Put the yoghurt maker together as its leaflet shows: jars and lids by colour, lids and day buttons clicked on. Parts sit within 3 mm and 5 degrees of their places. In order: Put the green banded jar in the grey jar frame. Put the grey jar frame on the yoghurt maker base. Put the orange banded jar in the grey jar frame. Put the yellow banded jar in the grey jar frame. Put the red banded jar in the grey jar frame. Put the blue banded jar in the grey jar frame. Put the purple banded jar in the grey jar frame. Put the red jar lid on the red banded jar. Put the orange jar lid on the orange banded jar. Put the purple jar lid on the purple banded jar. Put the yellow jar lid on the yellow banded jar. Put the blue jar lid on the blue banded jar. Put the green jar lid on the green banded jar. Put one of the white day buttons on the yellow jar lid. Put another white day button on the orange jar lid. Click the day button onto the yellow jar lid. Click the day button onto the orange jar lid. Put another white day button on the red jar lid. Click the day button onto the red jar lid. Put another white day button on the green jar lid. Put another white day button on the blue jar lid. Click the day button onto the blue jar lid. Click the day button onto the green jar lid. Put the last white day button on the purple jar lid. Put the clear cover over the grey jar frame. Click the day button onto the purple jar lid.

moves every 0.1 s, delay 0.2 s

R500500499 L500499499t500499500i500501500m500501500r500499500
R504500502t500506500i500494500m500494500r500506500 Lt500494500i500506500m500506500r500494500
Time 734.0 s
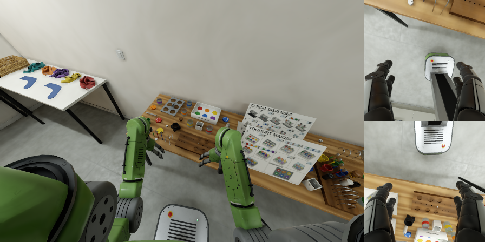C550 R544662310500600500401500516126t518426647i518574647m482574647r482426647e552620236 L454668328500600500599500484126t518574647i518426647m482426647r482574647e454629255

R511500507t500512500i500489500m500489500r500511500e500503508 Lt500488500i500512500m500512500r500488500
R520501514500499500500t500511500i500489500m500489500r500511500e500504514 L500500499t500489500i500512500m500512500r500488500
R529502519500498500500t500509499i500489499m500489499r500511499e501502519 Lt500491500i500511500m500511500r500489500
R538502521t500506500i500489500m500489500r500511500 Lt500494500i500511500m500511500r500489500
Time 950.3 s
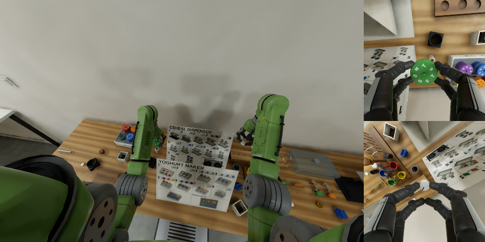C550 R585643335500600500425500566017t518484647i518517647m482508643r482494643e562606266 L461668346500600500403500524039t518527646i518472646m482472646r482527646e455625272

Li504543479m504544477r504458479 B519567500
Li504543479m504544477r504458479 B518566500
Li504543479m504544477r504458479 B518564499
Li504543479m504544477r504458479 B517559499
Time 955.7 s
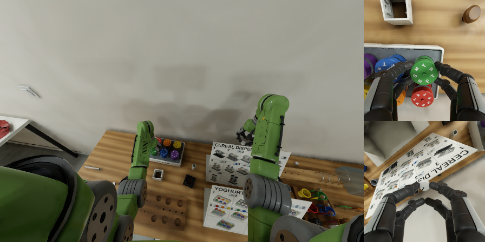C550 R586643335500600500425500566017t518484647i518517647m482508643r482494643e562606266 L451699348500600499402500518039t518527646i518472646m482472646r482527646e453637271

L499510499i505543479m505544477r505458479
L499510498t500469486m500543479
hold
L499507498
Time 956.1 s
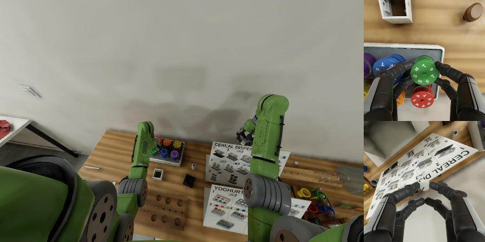C550 R586643335500600500425500566017t518484647i518517647m482508643r482494643e562607267 L450700349500600500402500518039t518527646i518472646m482472646r482527646e453638272

L499502498
L499498498
L499495498
L499494499
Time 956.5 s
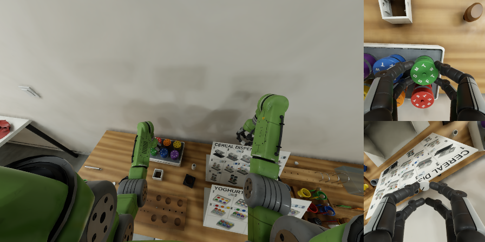C550 R586643335500600500425500566017t518484647i518517647m482508643r482494643e562606267 L450699348500600500402500519038t520526646i518472646m482472646r482527646e453637271

hold
L500497498
hold
hold
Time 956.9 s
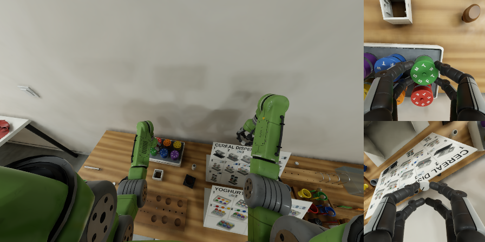C550 R586643335500600500425500566017t518484647i518517647m482508643r482494643e562606266 L451698348500600499402500518038t520526646i518472646m482472646r482527646e453637270

hold
hold
hold
R498499499 L500500499t499471488i500542481m500541481r500460481
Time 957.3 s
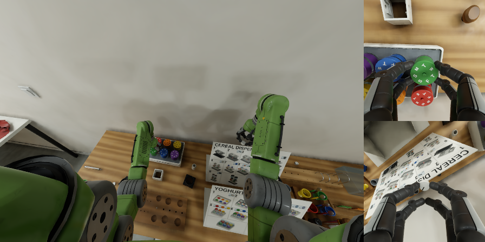C550 R586643335500600500425500566017t518484647i518517647m482508643r482494643e562606266 L450698348500600499402500518038t520526646i518472646m482472646r482527646e453637271

R491500501500498500500 L500502499t499485496i500522494m500522494r500479494
R482500503500496500500 L500504499t500501500i500501500m500501500r500499500
R470501506500493500500 L500503499i500499500m500499500r500501500
R460500509501491500500 Lt500501500r500501500
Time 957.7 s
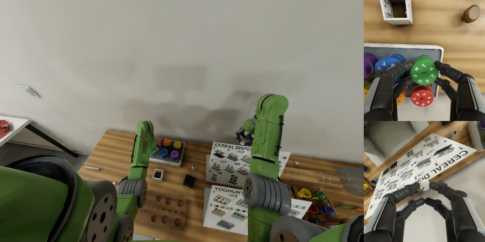C550 R583643335500600500423500564017t518484647i518517647m482508643r482494643e561606266 L450698348500600499402500518039t520527646i518471646m482471646r482528646e453637271

R452500512500489500500 Lt500501500i500499500m500499500r500501500
R448499514500487500500 Lt500502500i500498500m500498500r500502500
R447498516500486501500 Lt499506500i500494500m500494500r500506500
R447497517500487501500 Lt499507500i500493500m500493500r500507500
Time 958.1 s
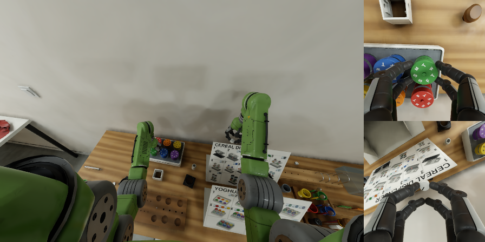C550 R566643340501600500415501553017t518484647i518517647m482508643r482494643e555607269 L451699348500600500402500518045t520530646i518469646m482469646r482530646e453637271

R448499517501487501500 L500500499t499505500i500496500m500496500r500505500
R449503518501486501500e482496517 L500499499i500499500r500502500e500501501
R450509518501486501500e481495517 L500495499e500498501
R451516518501487501500e481500518 L499489499e500496501
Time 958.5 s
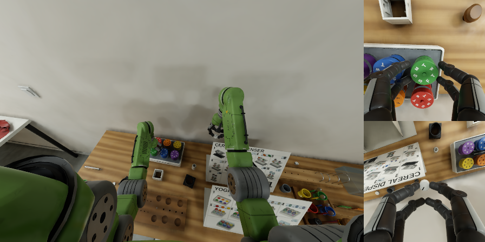C550 R547643346500600500408501538017t518484647i518517647m482508643r482494643e550606274 L451699347500600499402500518057t519536646i518464646m482464646r482536646e453637270

R453523516501487501500 L496486496500497500500e499496498
R456528515501487501500 L491485491500493500500e498497495
R458531514501487501500 L482487485500488500500
R459533512501487501500 L474491479500485500500
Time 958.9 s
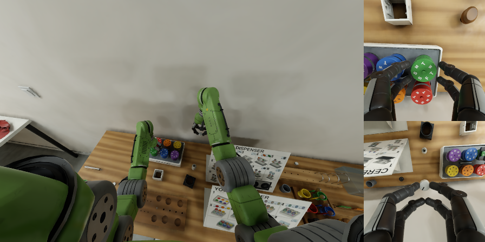C550 R524651355500600499401500517017t518484647i518517647m482508643r482494643e540607283 L450695347500600500401500516057t519536646i518464646m482463646r482536646e453636269

R460535510502486501500 L468495475500483500500
R461537509502486501500 L463497473499482500500
R463539508502487501500 L461498473499481501500
R465538507501488501500 L461498473499480501500
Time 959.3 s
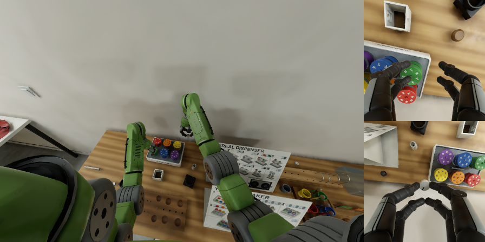C550 R509663359500600499400500500017t518484647i518517647m482508643r482494643e534610287 L440692339500600500400500497057t519536646i518464646m482463646r482536646e452636263

R475530505501490501500 L462499472500480501500
R485520503502493501500 L462499473500480500500
R490522502502494501500 L462499472499481500500
R490527501501493501500 L463499471499481501500
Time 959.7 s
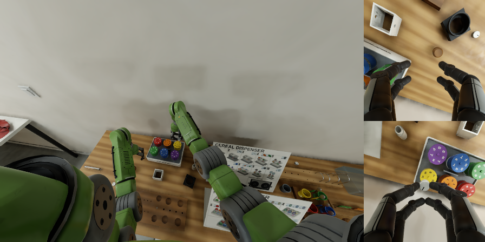C550 R494679362501600499402501482017t518484647i518517647m482508643r482494643e526612293 L422691327501600500406501466057t519536646i518464646m482463646r482536646e452637255

R493520501501495501500 L463501470499481501500
R498508500501498501500 L464504471499480501500
L464508471499480501500
L465512471500481501500
